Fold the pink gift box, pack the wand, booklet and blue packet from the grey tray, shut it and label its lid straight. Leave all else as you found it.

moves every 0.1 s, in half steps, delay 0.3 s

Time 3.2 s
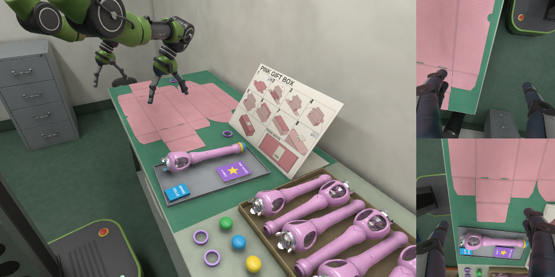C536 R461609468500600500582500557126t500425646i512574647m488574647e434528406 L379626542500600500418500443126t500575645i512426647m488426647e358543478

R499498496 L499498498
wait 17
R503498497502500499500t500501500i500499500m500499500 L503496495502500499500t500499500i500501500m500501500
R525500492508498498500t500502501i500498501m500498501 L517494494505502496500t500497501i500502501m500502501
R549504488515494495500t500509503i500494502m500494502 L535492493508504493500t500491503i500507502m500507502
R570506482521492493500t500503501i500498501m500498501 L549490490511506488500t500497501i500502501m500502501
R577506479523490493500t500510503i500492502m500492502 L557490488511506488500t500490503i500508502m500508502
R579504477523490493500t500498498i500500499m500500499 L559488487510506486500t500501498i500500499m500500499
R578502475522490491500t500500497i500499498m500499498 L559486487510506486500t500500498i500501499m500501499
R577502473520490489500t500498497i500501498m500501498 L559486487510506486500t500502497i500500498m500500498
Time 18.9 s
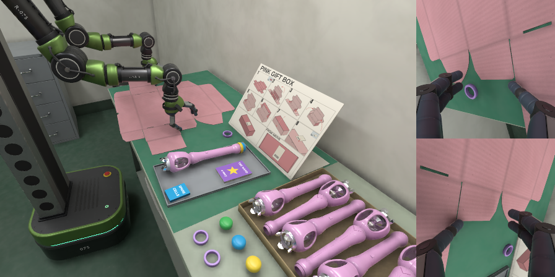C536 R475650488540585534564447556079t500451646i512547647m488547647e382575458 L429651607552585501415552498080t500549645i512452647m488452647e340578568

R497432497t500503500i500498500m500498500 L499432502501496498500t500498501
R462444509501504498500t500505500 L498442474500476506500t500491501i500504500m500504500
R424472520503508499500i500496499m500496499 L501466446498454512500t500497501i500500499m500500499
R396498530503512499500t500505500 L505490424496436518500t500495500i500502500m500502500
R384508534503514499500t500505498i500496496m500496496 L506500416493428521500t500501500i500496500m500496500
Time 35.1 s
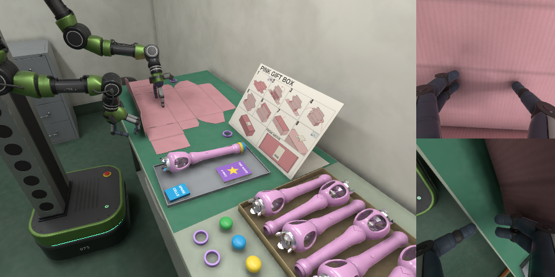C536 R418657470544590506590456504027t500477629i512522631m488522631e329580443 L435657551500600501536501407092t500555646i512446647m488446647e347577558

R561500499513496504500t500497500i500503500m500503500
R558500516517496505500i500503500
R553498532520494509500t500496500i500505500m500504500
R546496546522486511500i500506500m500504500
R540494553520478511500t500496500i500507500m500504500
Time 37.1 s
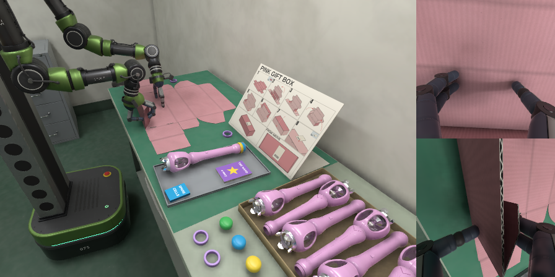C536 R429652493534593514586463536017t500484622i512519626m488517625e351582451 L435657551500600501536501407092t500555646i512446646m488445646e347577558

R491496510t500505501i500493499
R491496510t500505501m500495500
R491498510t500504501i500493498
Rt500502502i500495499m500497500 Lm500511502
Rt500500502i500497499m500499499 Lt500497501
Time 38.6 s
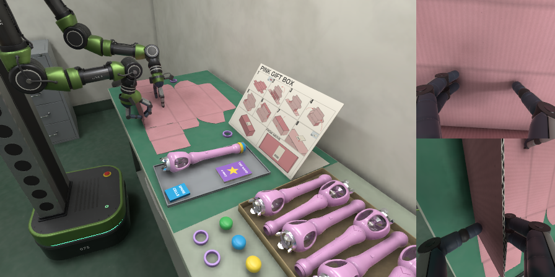C536 R426651496534593515586463536010t500486629i512513630m488512630e349582450 L435657551500600501536501407092t500556645i512446646m488446647e347577558

R530382497515472465500t500499500i500501500m500501500
R552404494509454465500t500498500i500502500m500502500 Lt500496501
R572430492496438473500t500493500i500508500m500508501
R583454491487430483500t500489500i500511500m500512501
R587472490478428495500t500493500i500507500m500508501
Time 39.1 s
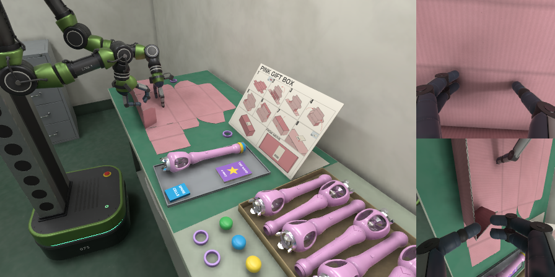C536 R428631496546585525576448540013t500484629i512515630m488513629e343582446 L435657551500600501536501407092t500556645i512446646m488446647e347577558

R587486490473428504500t500494500i500506500m500507501
R588496493473430512500t500496500i500504500m500505501
R586506494474434523500
R585518496479436527500 Lm500511501
R585530496483438526500
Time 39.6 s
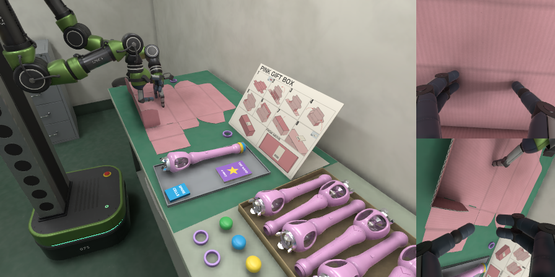C536 R445623494537585537544449574034t500474630i512525630m488524630e353582451 L435657551500600501536501407092t500555645i512446646m488446647e347577558

R583544497489436520500
R578556498494434511500
R576566497499432504500 Li500499500
R576576499502430501500
R571590500503436499500
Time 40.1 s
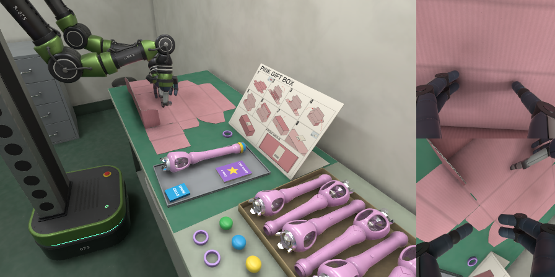C536 R461628493505593536512464592039t500471630i512528630m488527631e378577460 L435657551500600501536501407092t500555645i512446646m488446646e347577558

R563608501503444499500
R546612500503458497500
R527604500 Lm500511502
R510578501501488496500
R501546503
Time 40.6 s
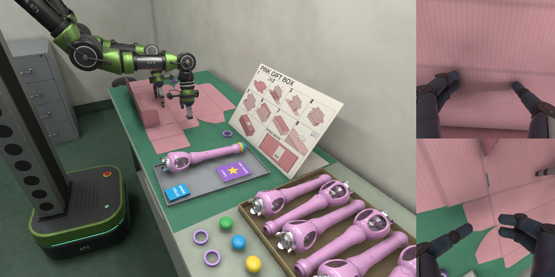C536 R476646493487593535472463588039t500471630i512528630m488527631e396568464 L435657551500600501536501407092t500555645i512446646m488446646e346577558

R499520502
Li500499501
hold
hold
hold
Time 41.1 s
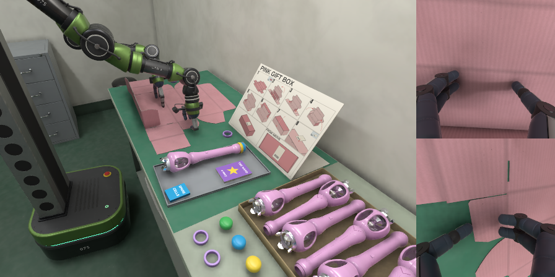C536 R478658493485593535464462585039t500472629i512528630m488527631e406560467 L435657551500600501536501407092t500555645i512446646m488445646e346577558

Lt500497501i500499500
R497502501 Lm500512501
Rt500499500
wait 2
R494502513
R489502522t500499501
R488502524
hold
R494498511
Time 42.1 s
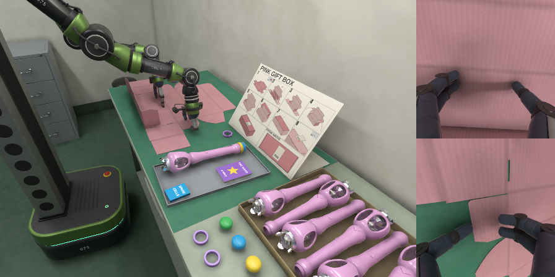C536 R478658493486593535464463585039t500471629i512528630m488527631e406560467 L435657551500600501536501407092t500555646i512446647m488446647e346577558

R496494507505500504500t500503500
R496484507507500504500t500504500 Li500499500
R496476505509500505500t500506499
R495464509511500506500t500508499
R494456513515500507500t500509498
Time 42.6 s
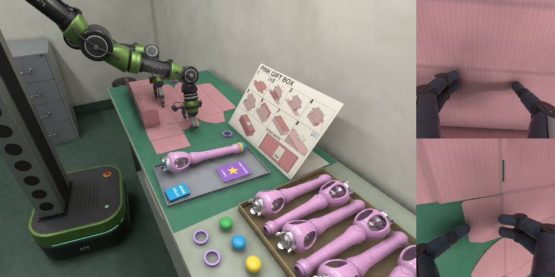C536 R477657495486593534464463586043t500467630i512528630m488527631e405561468 L435657551501600501536501407092t500555646i512446647m488445647e346577558

R490452518517500507500t500510498
R488452525518500508500t500511497
R485456533518500508500
R483462534517500507500t500510498
R491468516
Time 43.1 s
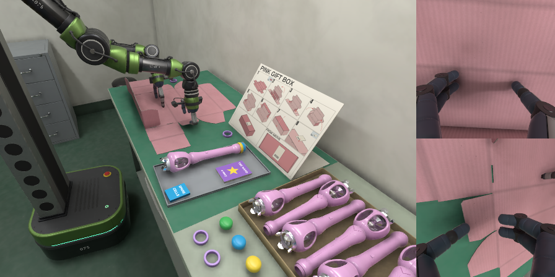C536 R477650496483590541466456583043t500467631i512528630m488527631e402563465 L435657551500600501536501407092t500555646i512446647m488445646e346577558

R503480490504498501500 Lm500513501
R516524463492500498500t500499501 Lt500498500
R524570445483500493500t500495501
R525606441478500491500t500494501
R517588461482500492500t500495501 Lt500497501m500512502
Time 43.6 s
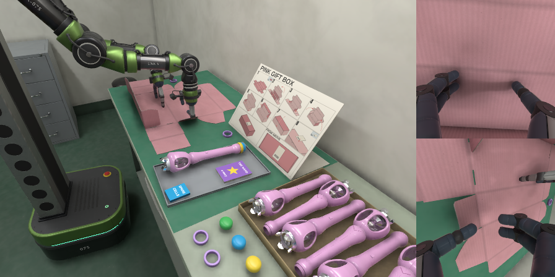C536 R475642500480585548467448579032t500478628i512528630m488527631e400565464 L435657551500600501536501407092t500556646i512446647m488446646e346577558

R504552487t500497501 Li500498500
R493520517495500496500 Lt500497501
R485504535 Lt500497501i500498500
R479500546
R479498546
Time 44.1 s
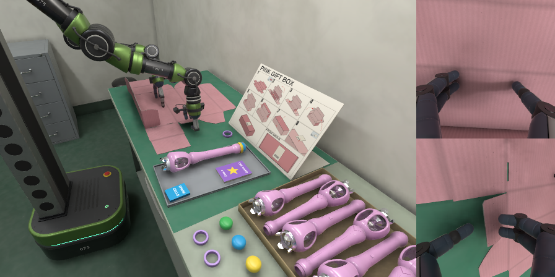C536 R479657491483591539465458584038t500472629i512528630m488527631e408559465 L435657551500600501536501407092t500556645i512446647m488446646e346577558

R485490535
R491480522502500501500
R491460522504500501500
R486446531
R478442548
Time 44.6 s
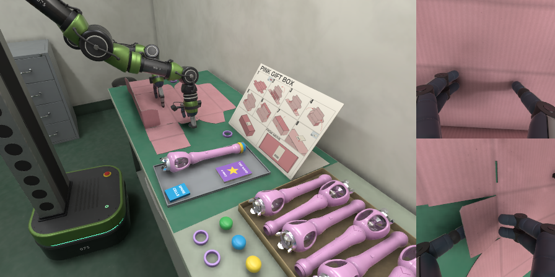C536 R475657498484591538465459584038t500472629i512528630m488527631e404561468 L435657551500600501536501407093t500556646i512445647m488446647e346577558

R474448561
R469466570
R467484578 Lt500496500
R467504576
R469522572
